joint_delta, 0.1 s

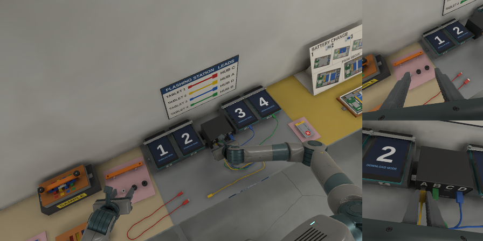R joints 48 28 -69 107 -163 84 70, 680 -105 879, 64 -1 -77, -2 -100 0, 15. L joints 94 83 -92 126 -104 55 25, 578 393 1112, 58 -25 -78, -39 -92 0, 60. Torso joints 788. Base. Camera 110 217 2179, 52 -14 -84, -43 -90 -11

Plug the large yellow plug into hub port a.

R504496502485502493495485 L500499500499500500500500 B500500500
